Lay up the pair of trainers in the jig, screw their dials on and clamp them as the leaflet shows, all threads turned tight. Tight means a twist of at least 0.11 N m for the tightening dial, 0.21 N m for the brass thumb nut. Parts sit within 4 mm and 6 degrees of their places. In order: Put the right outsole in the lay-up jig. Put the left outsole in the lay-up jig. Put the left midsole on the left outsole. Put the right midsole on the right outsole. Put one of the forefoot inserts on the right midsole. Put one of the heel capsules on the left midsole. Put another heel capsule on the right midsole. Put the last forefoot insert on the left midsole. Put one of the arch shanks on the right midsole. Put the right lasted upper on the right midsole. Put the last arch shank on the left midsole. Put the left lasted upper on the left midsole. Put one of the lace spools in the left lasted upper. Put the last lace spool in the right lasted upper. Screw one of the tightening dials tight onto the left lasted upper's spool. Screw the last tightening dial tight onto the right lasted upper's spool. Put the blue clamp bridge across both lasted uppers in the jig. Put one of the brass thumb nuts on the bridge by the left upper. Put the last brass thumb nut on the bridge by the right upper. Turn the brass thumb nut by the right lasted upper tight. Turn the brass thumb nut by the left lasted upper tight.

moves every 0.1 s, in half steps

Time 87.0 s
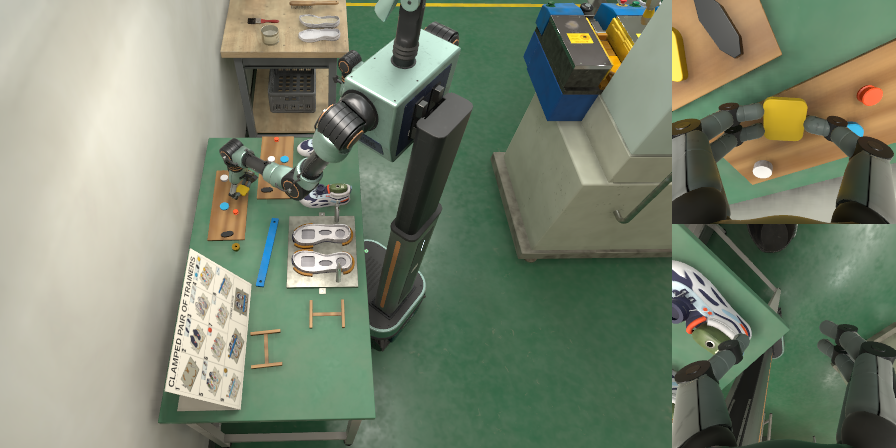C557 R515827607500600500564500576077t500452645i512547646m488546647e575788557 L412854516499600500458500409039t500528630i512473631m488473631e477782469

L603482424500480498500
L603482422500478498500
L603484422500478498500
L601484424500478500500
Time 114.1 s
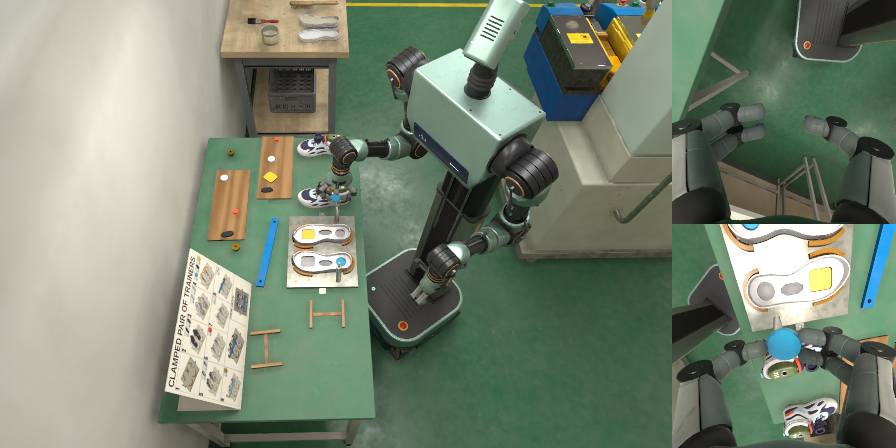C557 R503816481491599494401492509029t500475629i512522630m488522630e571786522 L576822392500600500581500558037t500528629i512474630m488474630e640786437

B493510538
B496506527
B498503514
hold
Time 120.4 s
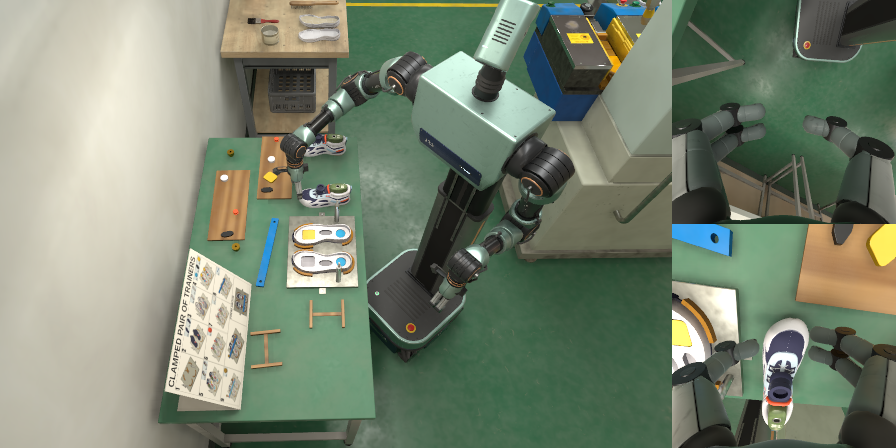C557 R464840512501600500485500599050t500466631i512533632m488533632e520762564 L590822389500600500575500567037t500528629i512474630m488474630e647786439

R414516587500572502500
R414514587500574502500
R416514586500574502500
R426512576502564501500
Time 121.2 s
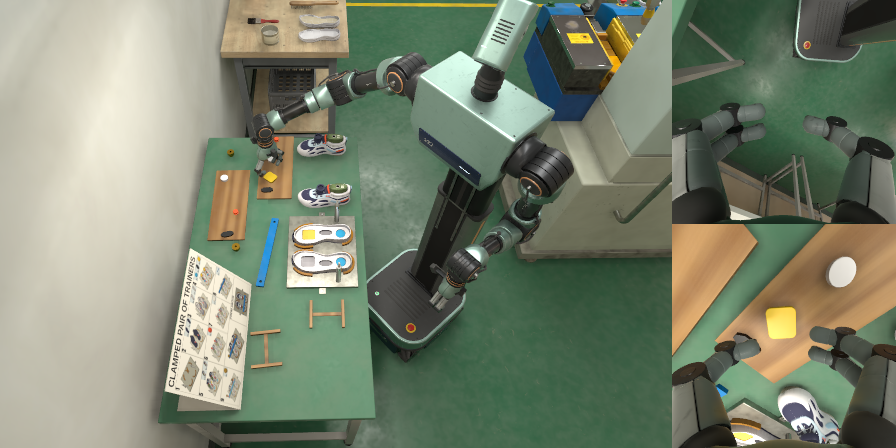C557 R436846539500600499561500579050t500466631i512533632m488533632e508758558 L589822389500600500575500567037t500528629i512474630m488474630e647786439

R504496499
hold
hold
hold
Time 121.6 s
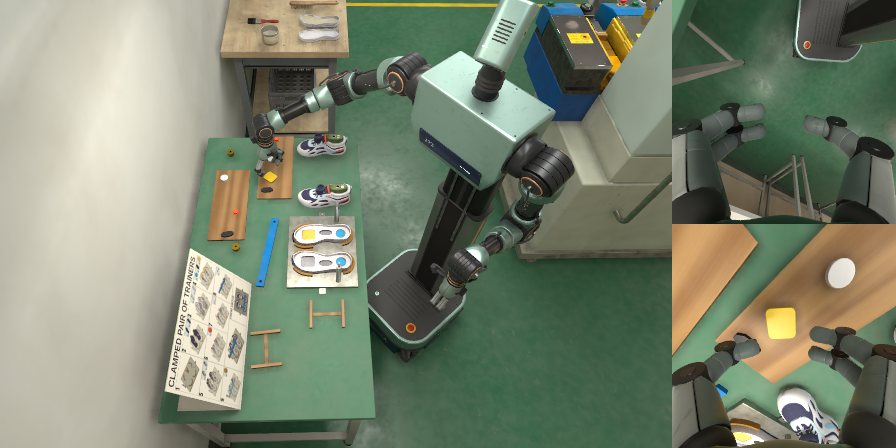C557 R437846539500600500560500580050t500466631i512533632m488533632e508758558 L589822389500600500575500567037t500528629i512474630m488474630e647786439

hold
hold
hold
R504496499
R502496500
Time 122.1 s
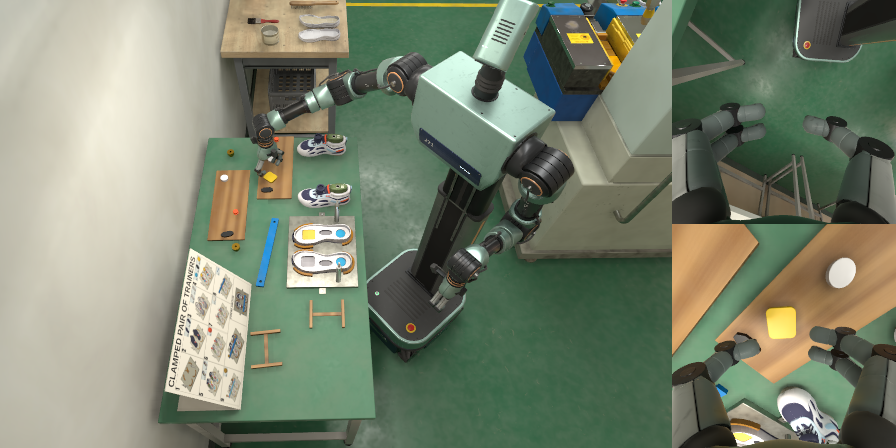C557 R437846539500600500560500580050t500466631i512533632m488533632e508758558 L589822389500600500575500567037t500528629i512474630m488474630e647786439

hold
hold
R500518498
R497540497502502500500
R501556494
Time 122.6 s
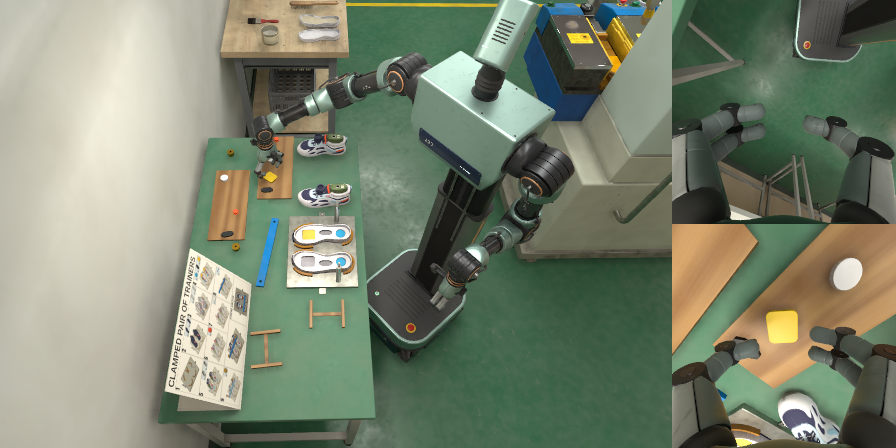C557 R436850539500600500561500580050t500466631i512533632m488533632e508761554 L589822389500600500575500567037t500528629i512474630m488474630e647786439

R501554496500500500500
R501544498
R502528500
R504514501
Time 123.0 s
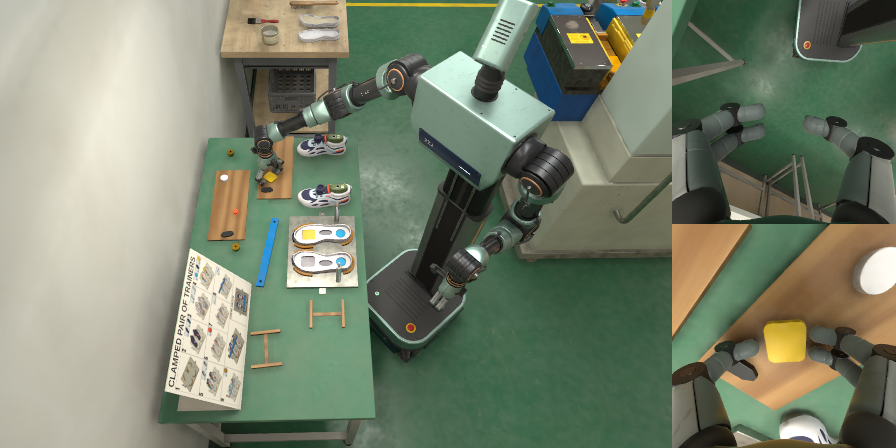C557 R436860538501600500561500580050t500466631i512533632m488533632e506765545 L589822389500600500575500567037t500528629i512474630m488474630e647786439

hold
hold
hold
hold
Rt500505499i500495499m500496499
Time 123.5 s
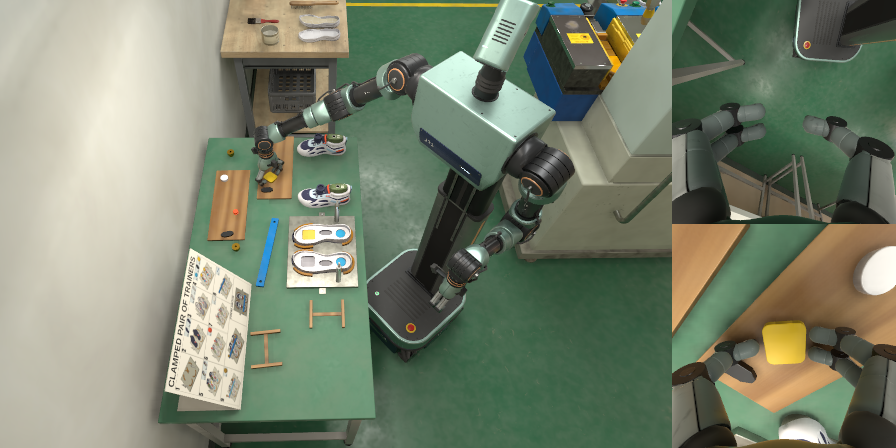C557 R436860538500600500561500580049t500466631i512533632m488532632e506765545 L590822389500600500575500567037t500528629i512474630m488474630e647786439

hold
Rm500496499
Rt500504500i500495500m500495500
Rt500506500i500495500m500495500
Rt500501500i500499500m500498500
Rt500502499i500499499
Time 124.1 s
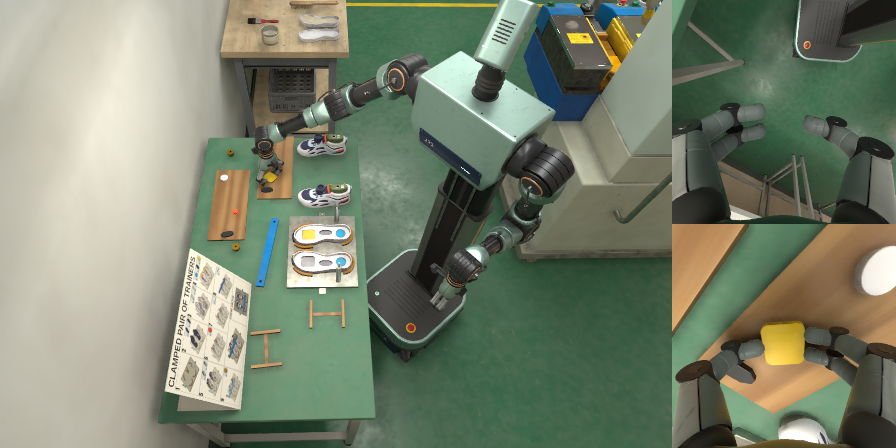C557 R436860539500600500561500580039t500471630i512527631m488528631e506765545 L589822389500600500575500567037t500528629i512474630m488474630e647786439

Rt500503498m500499499
Ri500498499m500498499
Rt500503499
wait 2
R509476486500498500500
R516456465500494500500
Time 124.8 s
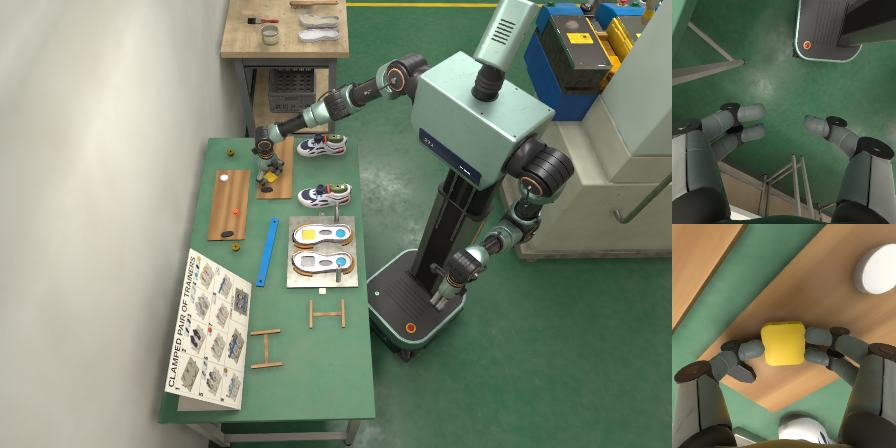C557 R436859537501600500560500580039t500472629i512528630m488528630e507765546 L589822389500600500575500567037t500528629i512474630m488474630e647786439

R530452435500488500500
R542464410500482500500
R546472394500480500500
R546474392500480500500
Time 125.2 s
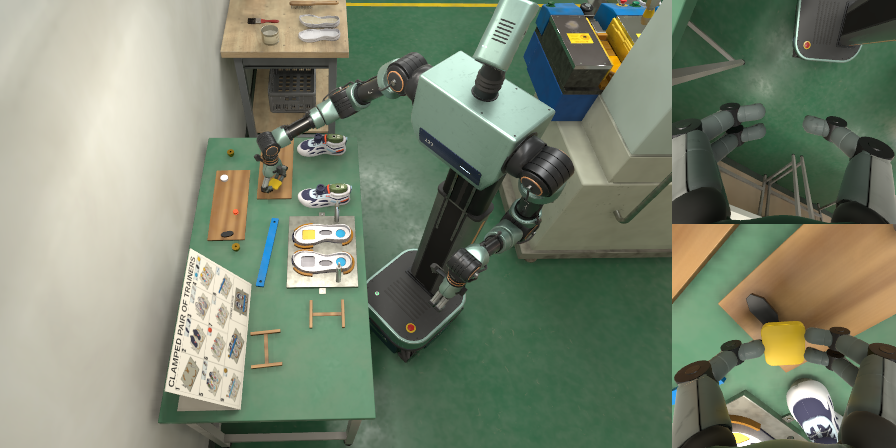C557 R443851521500600501551499586039t500472629i512528630m488528630e513767550 L590822389500600500575500567037t500528629i512474630m488474630e647786439

R548476392500480500500
R550476391500480500500
R548480394500480498500
R548482392498480499500
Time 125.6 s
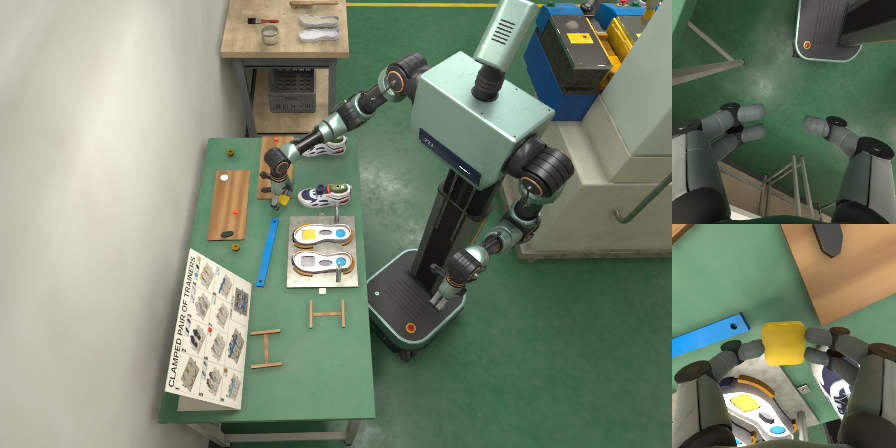C557 R453847498500600501538499593039t500472629i512528630m488528630e518775541 L589822389500600500575500567037t500528629i512474630m488474630e647786439

R548484390498480500500
R548486392500478500500
R549488389500478500500
R548490392500480500500
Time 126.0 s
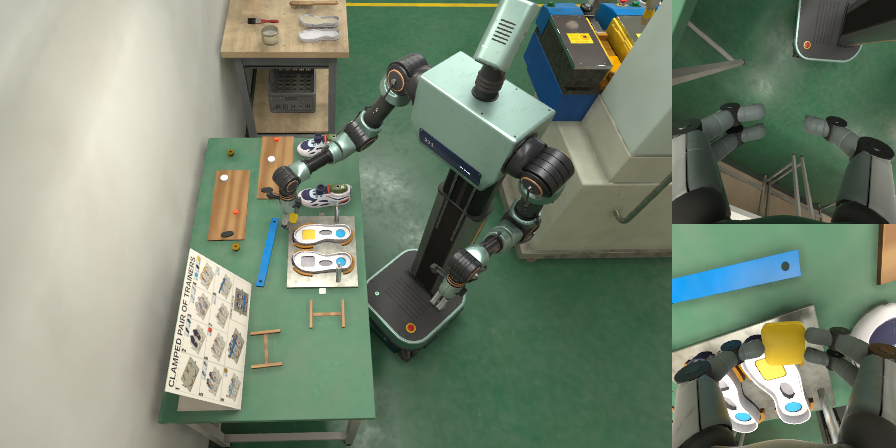C557 R463844475500600500523500597039t500472629i512528630m488528630e525783524 L589822389500600500575500567037t500528629i512474630m488474630e647786439

R548494390500480500500
R549496389500480500500
R548496394500480500500
R547496396500480500500
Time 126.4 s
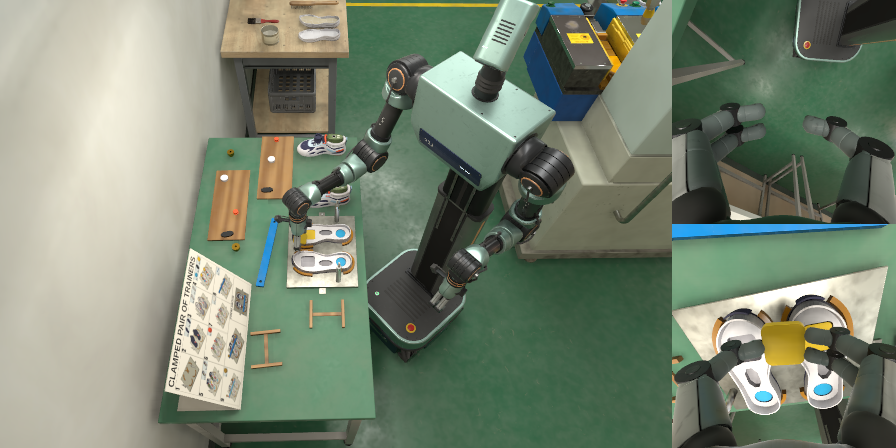C557 R471844455500600500511500599039t500472629i512528630m488528630e533785504 L589822389500600500575500567037t500528629i512474630m488474630e647786439

R537496415500484500500
R528498438500488500500
R515498470
R506498490498498500500
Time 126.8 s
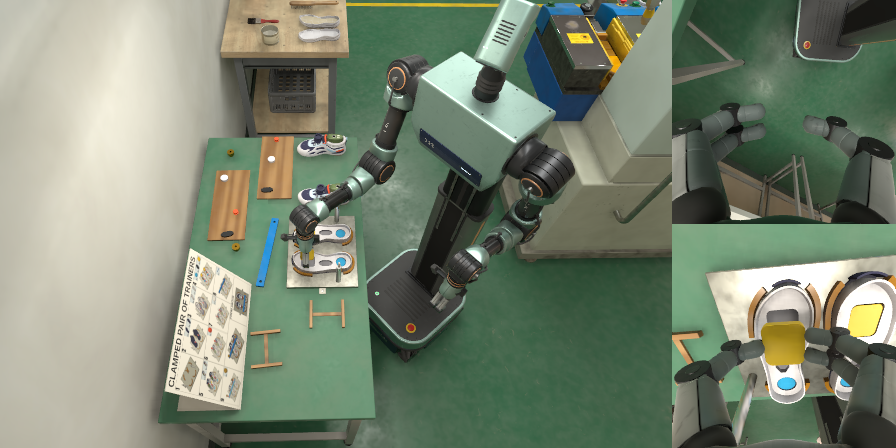C557 R479843438500600501500499600039t500472629i512528630m488528630e537783492 L590822388500600500575500567037t500528629i512474630m488474630e647785439

hold
hold
hold
hold
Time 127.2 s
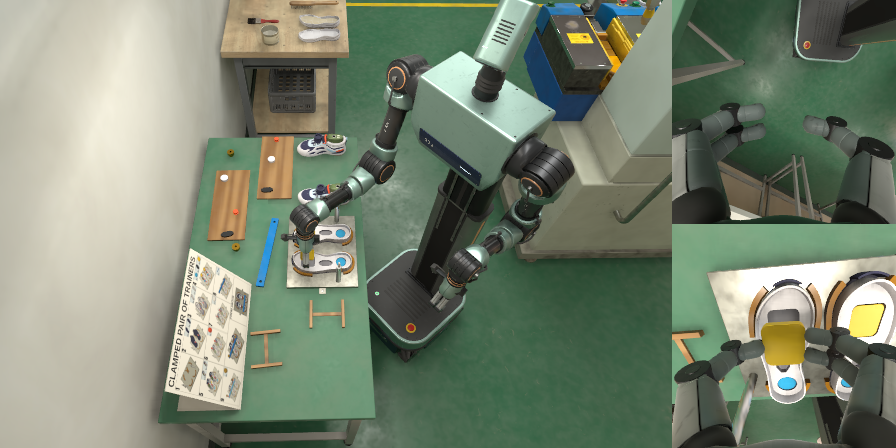C557 R478843439500600500500500600039t500472629i512528630m488528630e537783492 L590822389500600500575500567037t500528629i512474630m488474630e647785439

hold
hold
hold
R501500504
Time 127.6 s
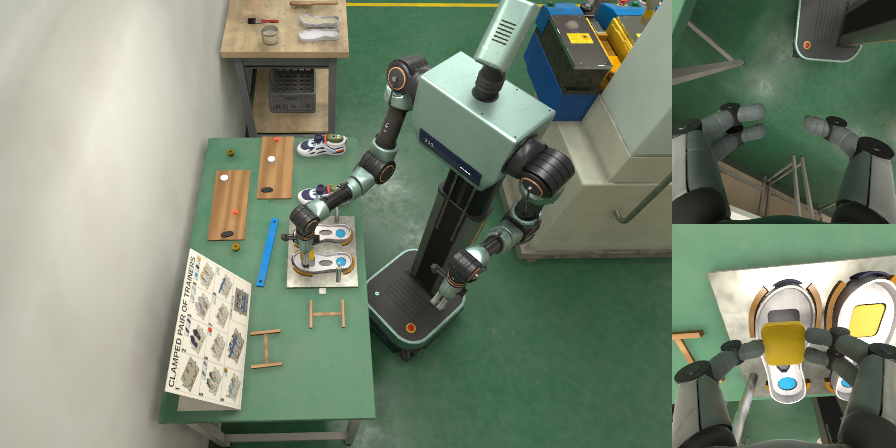C557 R478844439500600500500500600039t500472629i512528630m488528630e537783492 L590822389500600500575500567037t500528629i512474630m488474630e647786439

hold
R501500504
hold
hold
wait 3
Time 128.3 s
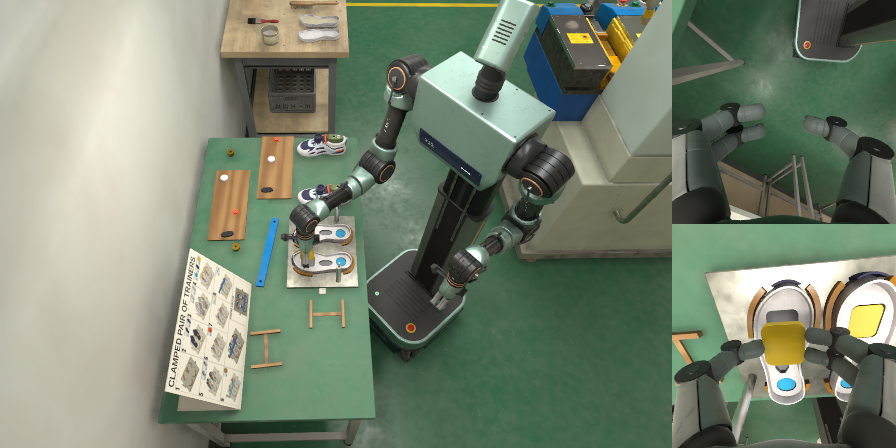C557 R478844439500600500500500600039t500472629i512528630m488528630e537783492 L590822389500600500575500567037t500528629i512474630m488474630e647786439

R504520499500498500500
R504542499500494500500
R504542499
R502530500
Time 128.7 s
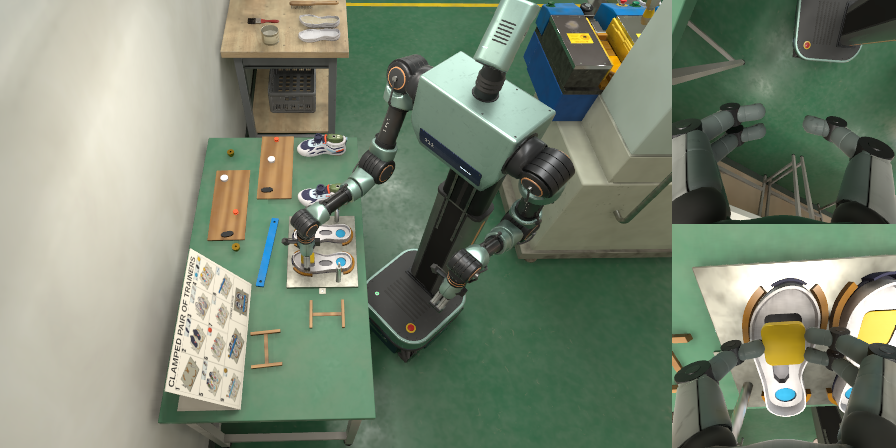C557 R479850439500600500497500600039t500472629i512528630m488528630e537783492 L590822389500600500575500567037t500528629i512474630m488474630e647786439

R500522500
R500520502
hold
R502502501
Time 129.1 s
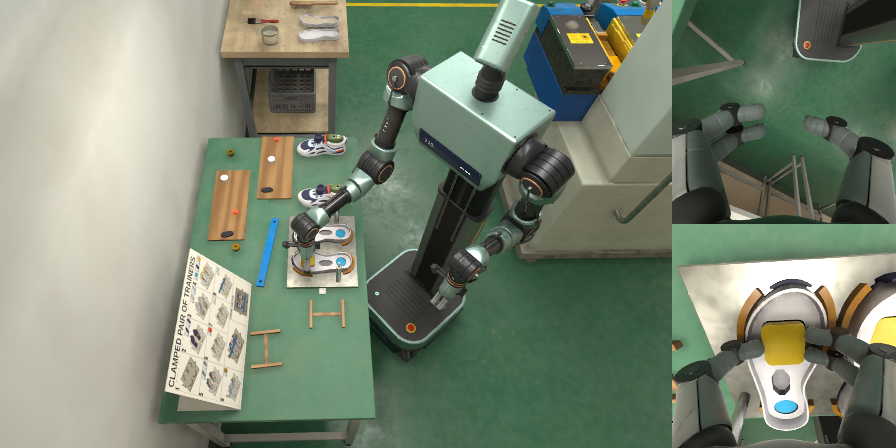C557 R479855439500600500497500600038t500472629i512528630m488528630e536783492 L590822389500600500575500567037t500528629i512474630m488474630e647785439

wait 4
Rt500502500
Rt500501500i500499500m500499500
Rt500499500i500501500m500501500
Rt500498500i500502500m500502500
Rt500498500i500502500m500502500
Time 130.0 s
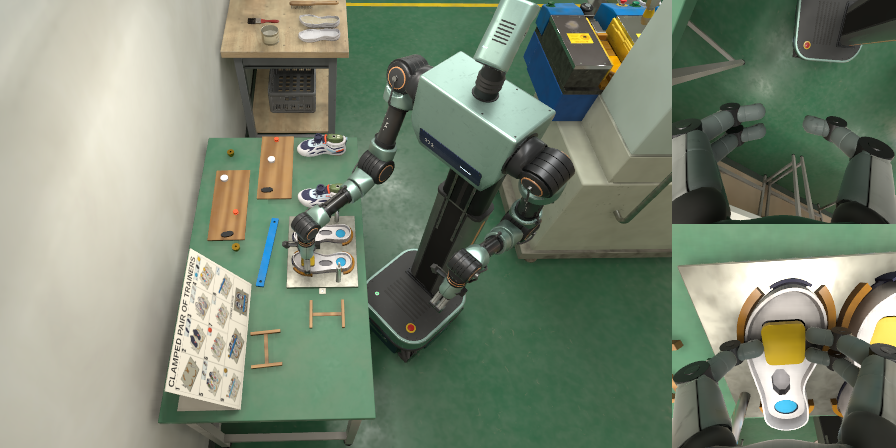C557 R479855439500600500497500600041t500471629i512529630m488529631e536783492 L590822389500600500575500567037t500528629i512474630m488474630e647786439

Rt500498500
Ri500501500
hold
R500496502t500498500
R500480502
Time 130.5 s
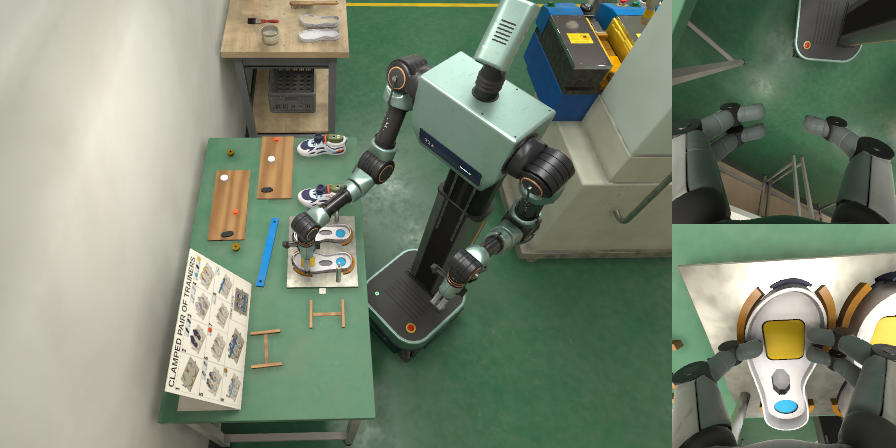C557 R479854439500600500497500600043t500470629i512530630m488530631e536783492 L590822389500600500575500567037t500528629i512474630m488474630e647786439

R500462502
R502456500
R502460501
R502474501
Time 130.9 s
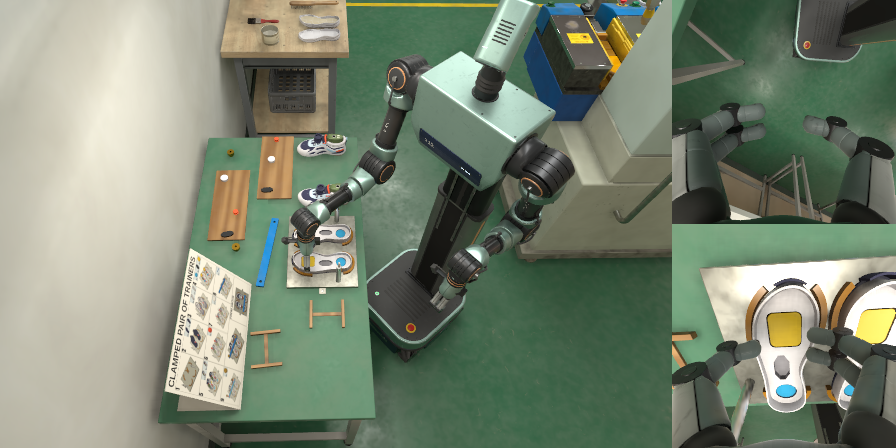C557 R479847438500600500497500600045t500468629i512530630m488530631e537783492 L590822389500600500575500567037t500528629i512474630m488474630e647786439

R500490502
hold
hold
R487498530t500506500i500496500m500496500
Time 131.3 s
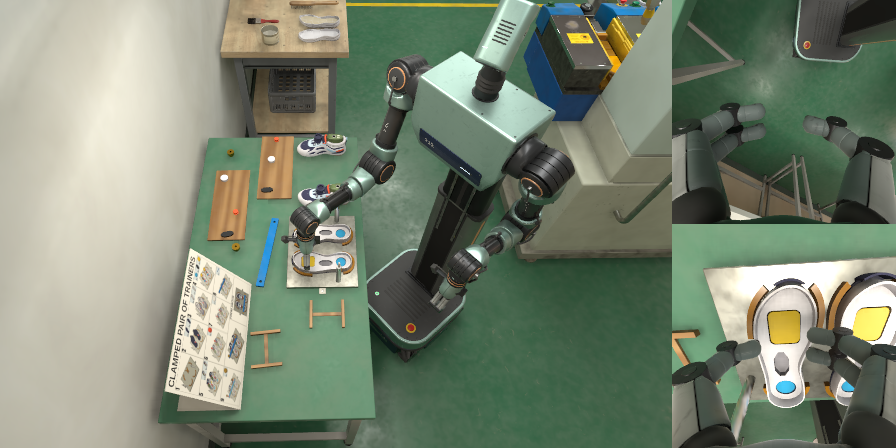C557 R479846438500600500497500600045t500468629i512530630m488530631e537783492 L590822389500600500575500567037t500528629i512474630m488474630e647786439

R469498561i500495500m500495500
R454500591500498500500i500495500m500495500
R446500608498496500500t500499500i500499500m500499500
R442500617t500501500i500499500m500499500
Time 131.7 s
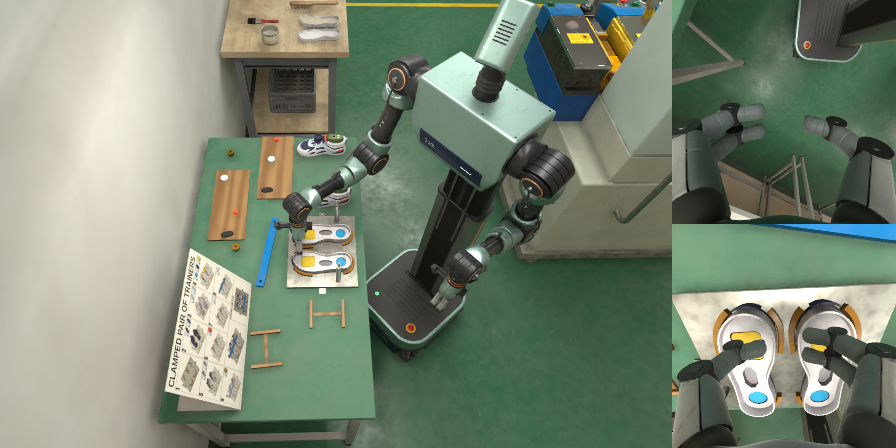C557 R470846455500600500496500600035t500474629i512525630m488525630e531785506 L590822388500600500575500567037t500528629i512474630m488474630e647786439

R443498613500498500500t500498500
R441496613500498500500t500501499i500498499m500497499
R444498610500496500500t500502500i500499500m500499500
R443498613t500502500i500499500m500499500
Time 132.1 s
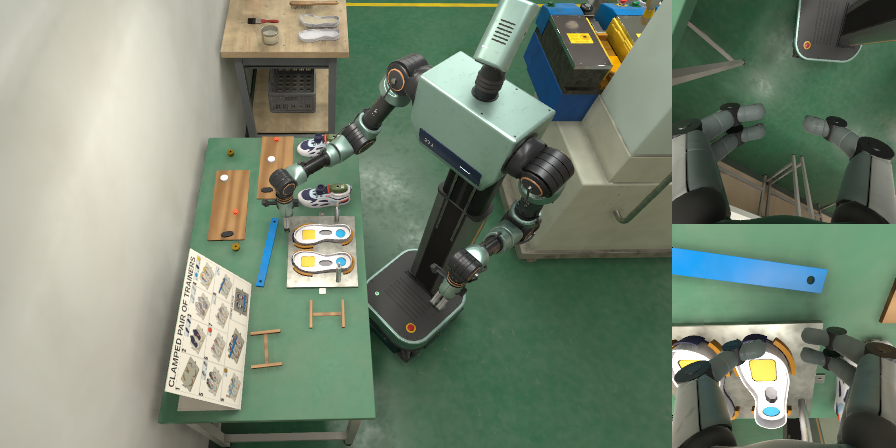C557 R457846479500600500494500600034t500473629i512525630m488524630e521781526 L589822389500600500575500567037t500528629i512474630m488474630e647786439

R443498614500498500500
R441498615500498500500t500501500i500499500m500499500
R441498615500496500500m500500501
R445498612
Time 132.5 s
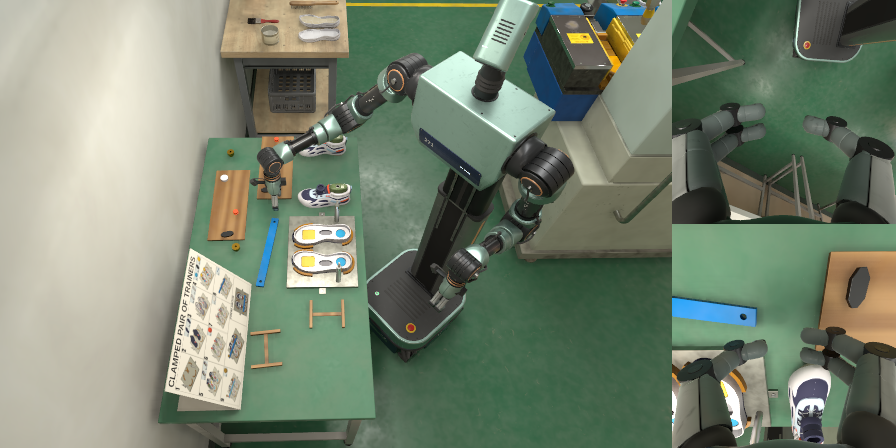C557 R446846499500600500492500600032t500475629i512524630m488524630e513772540 L589822389500600500575500567037t500528629i512474630m488474630e647786439

R446498608500498500500
R456496589500498502500t500500501
R468496563500498502500
R484496535m500500499
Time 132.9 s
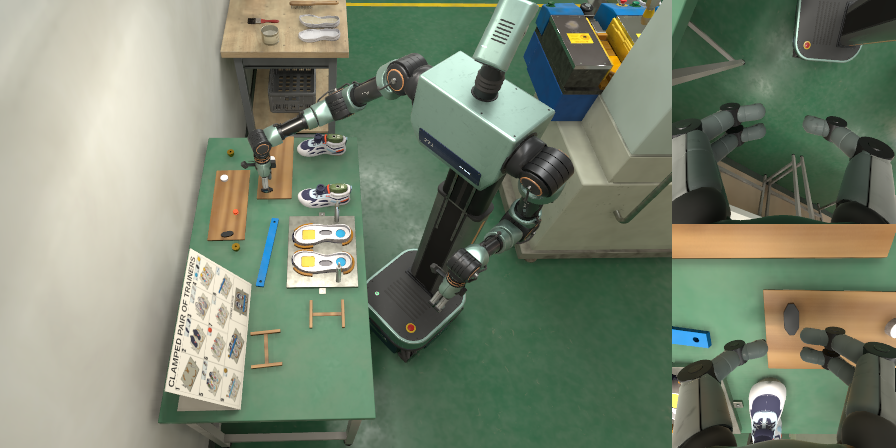C557 R435846521500600500490500600032t500475630i512524630m488524631e507765547 L589822389500600500575500567037t500528629i512474630m488474630e647786439

hold
hold
R504498499
hold
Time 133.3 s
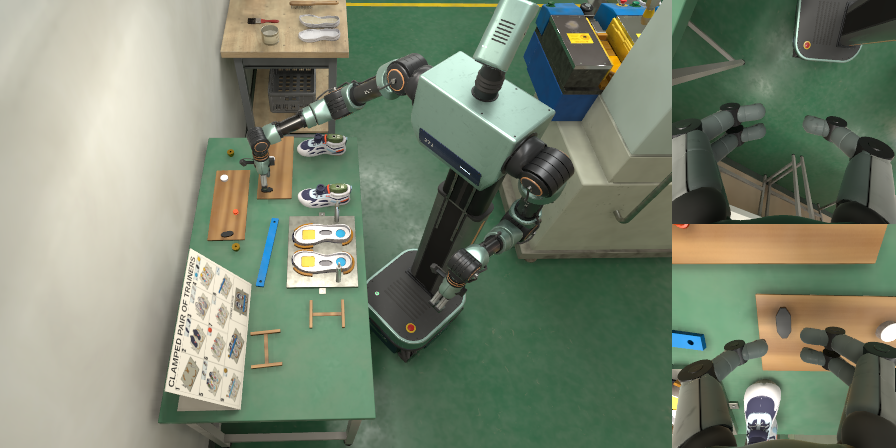C557 R434846522500600500490500600032t500475630i512524630m488524630e506765547 L589822389500600500575500567037t500528629i512474630m488474630e647786439

hold
hold
hold
R505496497
hold
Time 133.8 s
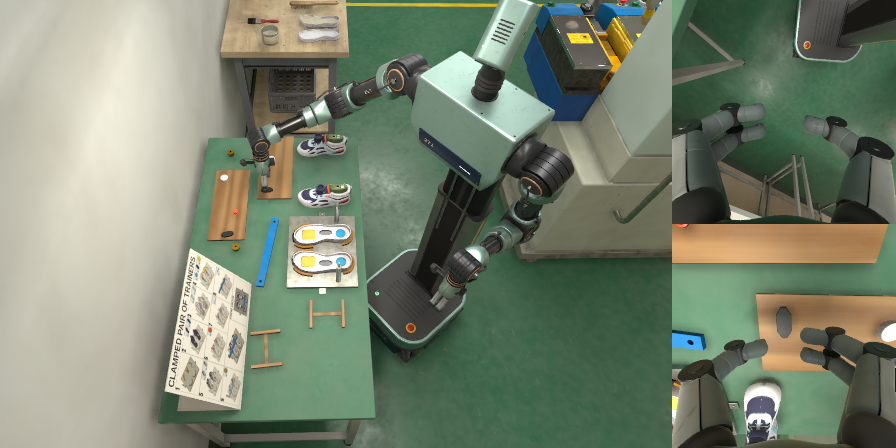C557 R434846522500600500490500600032t500475630i512524630m488524630e507765547 L589822389500600500575500567037t500528629i512474630m488474630e647786439

hold
hold
R502518500
R501540498500498500500
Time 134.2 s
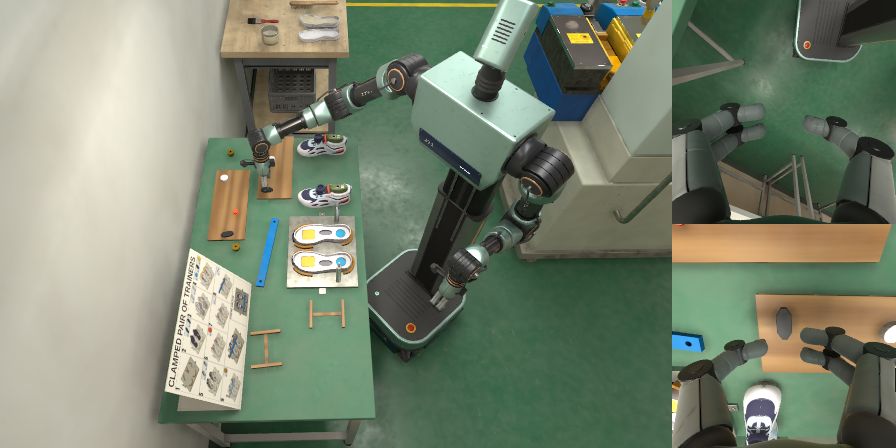C557 R434849522500600500490500600032t500475630i512524630m488524630e507765546 L589822389500600500575500567037t500528629i512474630m488474630e647786439

R501556498
R501554498
R502542500
R502528501
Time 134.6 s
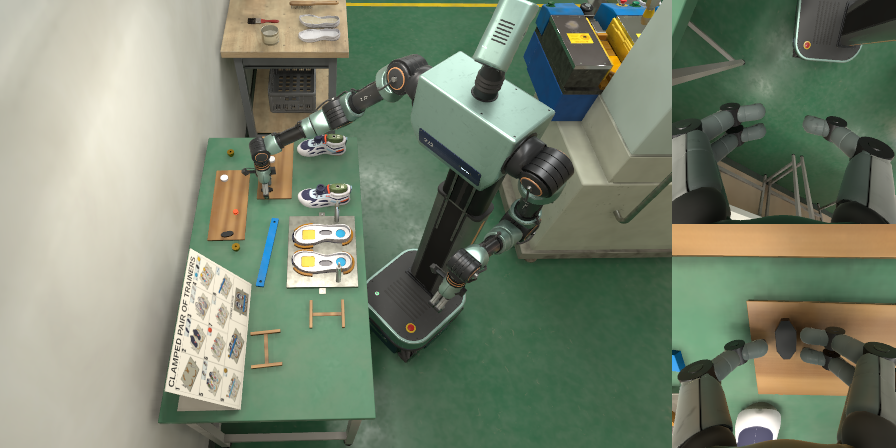C557 R434859522500600500489500599032t500475630i512524630m488524630e505768538 L589822389500600500575500567037t500528629i512474630m488474630e647786439

R502512501
hold
hold
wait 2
Rt500505499i500496500m500495500
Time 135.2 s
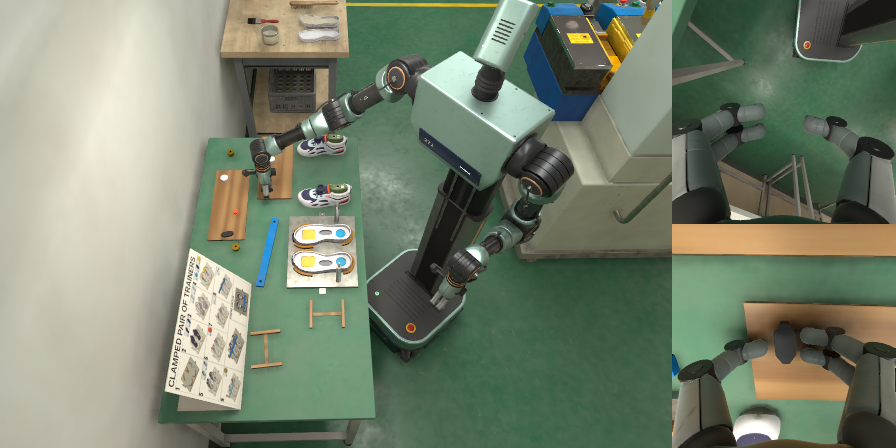C557 R434860522500600500489500599031t500475630i512524630m488524630e505768536 L589822389500600500575500567037t500528629i512474630m488474630e647786439

R504498499
Rt500504500i500496501
Rt500503500i500496500m500495500
Ri500495500m500495500
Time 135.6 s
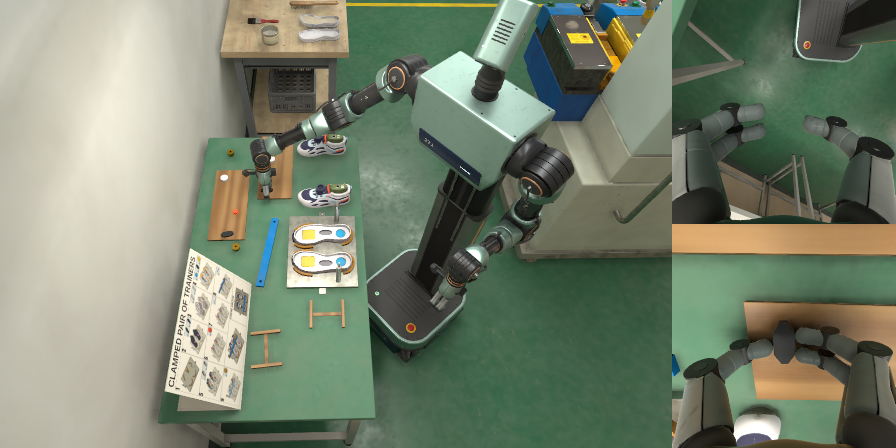C557 R434860522500600500489500599021t500480629i512519630m488518630e505768536 L589822389500600500575500567037t500528629i512474630m488474630e647786439

Rt500502500i500495500
Rt500498500i500498500m500501500
Rt500500499i500500499m500499499
Rt500502498i500500499
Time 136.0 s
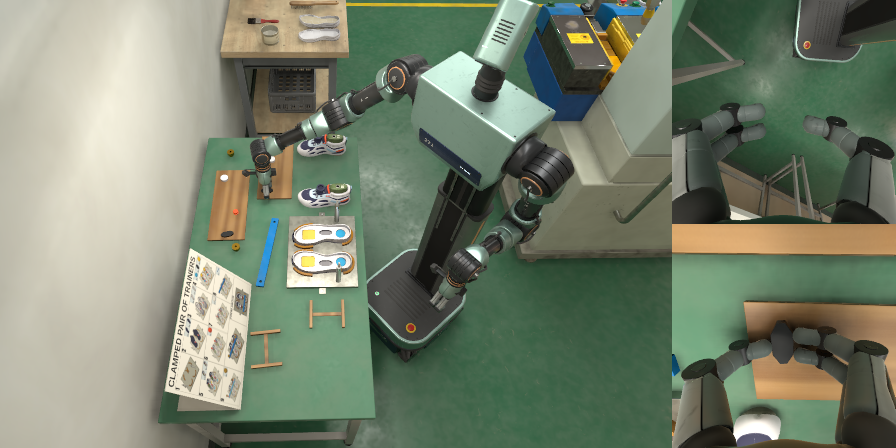C557 R434860522500600500489500599020t500480629i512517630m488517630e505768536 L589822389500600500575500567037t500528629i512474630m488474630e647786439

Ri500499499m500497499
hold
Rt500502500i500498500
hold
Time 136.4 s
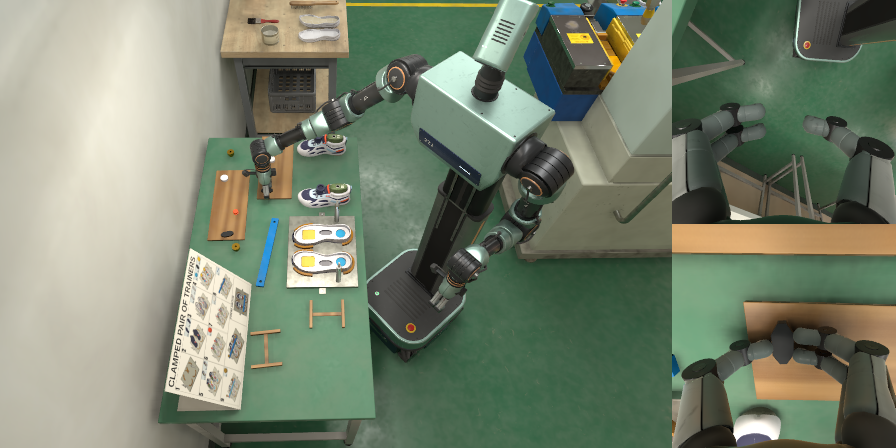C557 R434860522500600500489500599019t500480629i512517630m488516630e505768536 L589822389500600500575500567037t500528629i512474630m488474630e647786439

hold
R516472488t500503499i500498499
R534450471
R562446450
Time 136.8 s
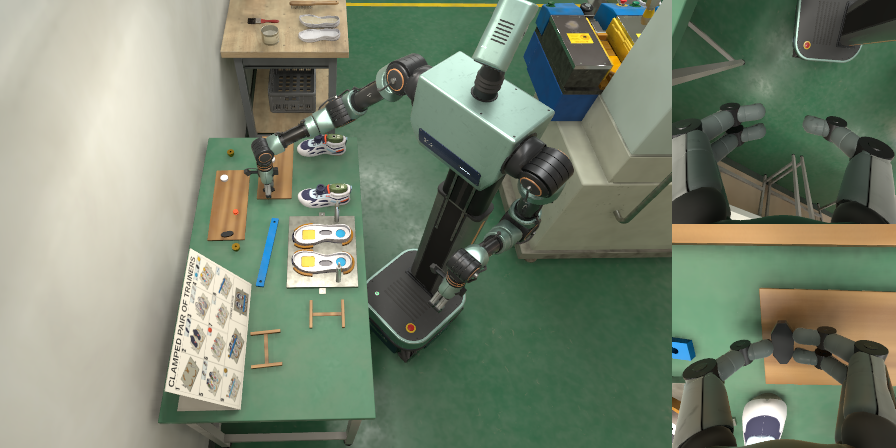C557 R438854518500600500489500599019t500481629i512517630m488516630e508769541 L589822389500600500575500567037t500528629i512474630m488474630e647786439

R586458432500502500500
R598466419
R599470414500504498500
R598474413
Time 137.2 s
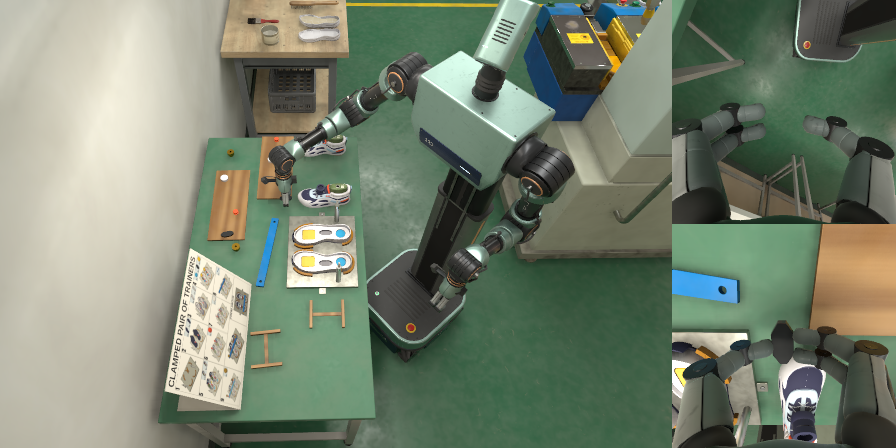C557 R455848504499600500491500600019t500481629i512517630m488516630e520773547 L590822389500600500575500567037t500528629i512474630m488474630e647786439

R599478414
R601482416500502500500
R599484416
R601488414500502498500
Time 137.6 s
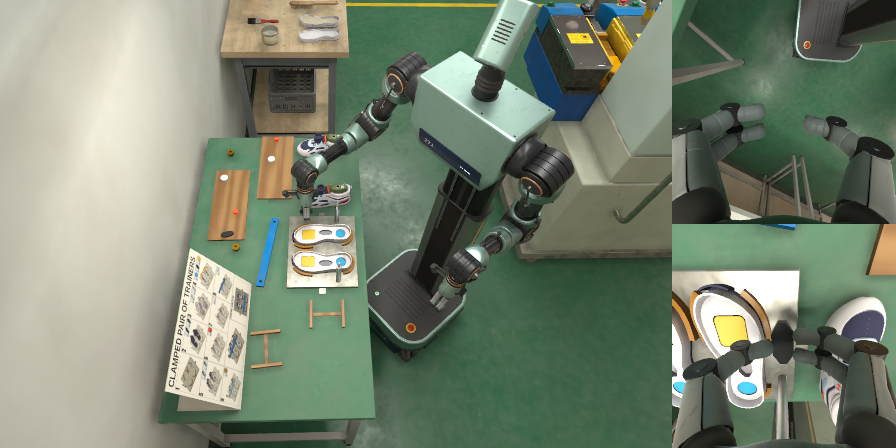C557 R478844484499600500492500600019t500481629i512517630m488516630e535782540 L589822389500600500575500567037t500528629i512474630m488474630e647786439

R597492417500502498500
R582496431500502500500
R562496448500502500500
R536498471
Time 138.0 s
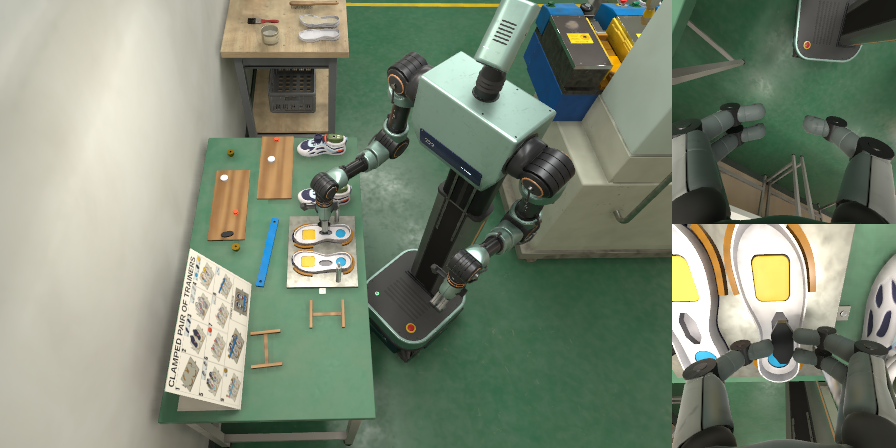C557 R494843470500600500494500600019t500481629i512517630m488516630e552788524 L590822388500600500575500567037t500528629i512474630m488474630e647786439

hold
R502500501
hold
hold
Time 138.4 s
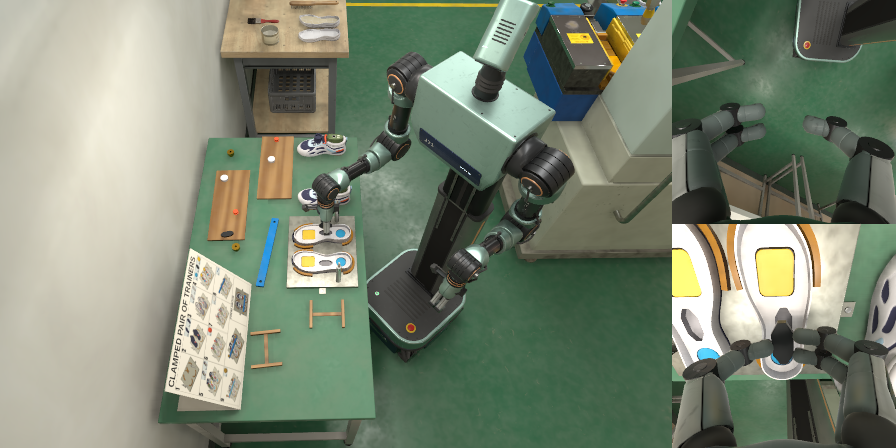C557 R494843470500600500494500600019t500481629i512517630m488516630e554788522 L589822389500600500575500567037t500528629i512474630m488474630e647786439

hold
hold
R501522504
R501542504500502500500
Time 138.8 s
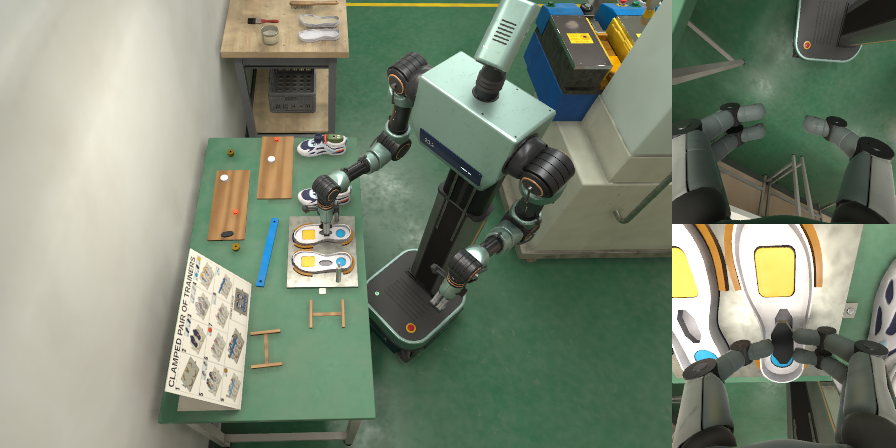C557 R495846470500600500494500600019t500481629i512517630m488516630e554788523 L590822389500600500575500567037t500528629i512474630m488474630e647786439

R503542503
R502528501
R502522501
R502518501
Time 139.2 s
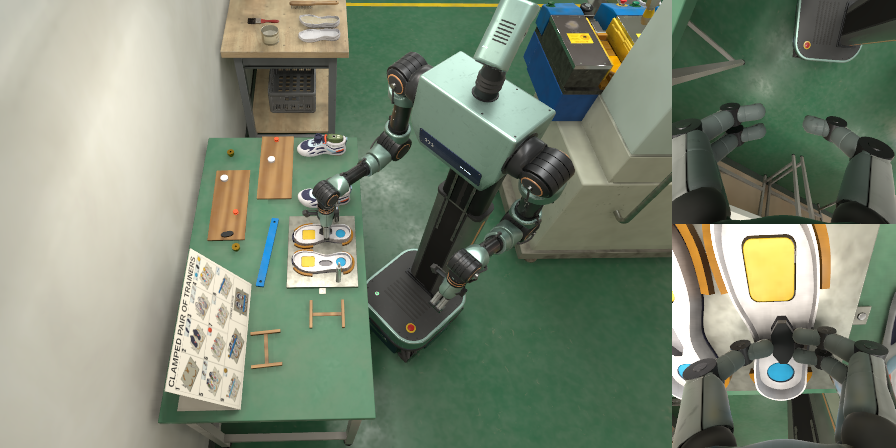C557 R495853470500600500495500600019t500481629i512517630m488516630e554788522 L590822389500600500575500567037t500528629i512474630m488474630e647786439

R502510500
hold
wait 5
R500500502
hold
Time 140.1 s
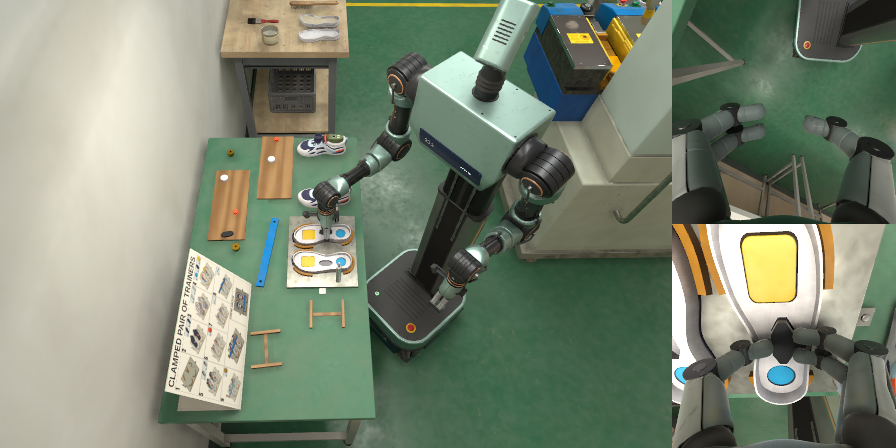C557 R495854470500600500495500600019t500481629i512517630m488516630e554788522 L590822389500600500575500567037t500528629i512474630m488474630e647786439

hold
hold
Rt500501500i500499500m500499500
Rt500501500i500499500m500499500
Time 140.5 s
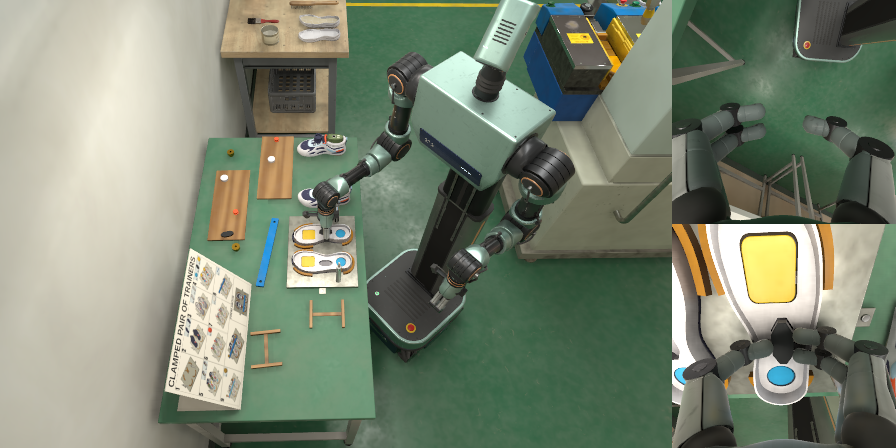C557 R495854470500600500495500600019t500480629i512517630m488516630e554788522 L590822389500600500575500567037t500528629i512474630m488474630e647786439

Rt500498500i500502500m500502500
Rt500497500i500503500m500503500
hold
hold
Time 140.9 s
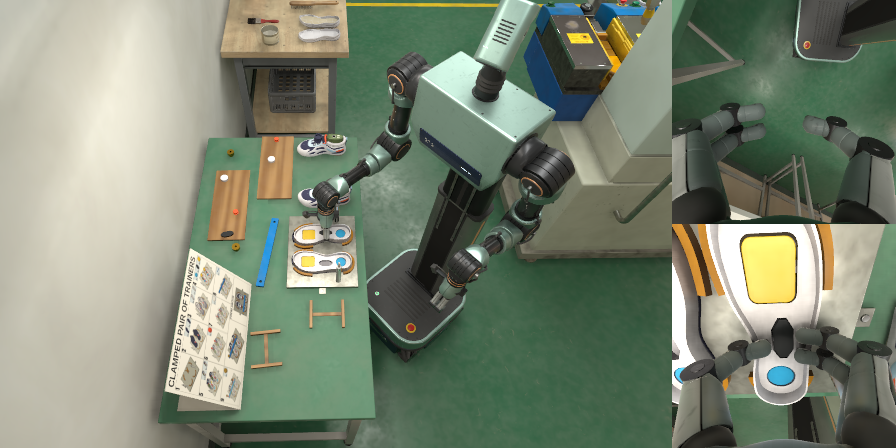C557 R495854470500600500495500600023t500478629i512519631m488518630e554788522 L590822389500600500575500567037t500528629i512474630m488474630e647786439

hold
Rt500499500
R500488502m500502501
R500470502
R502458501
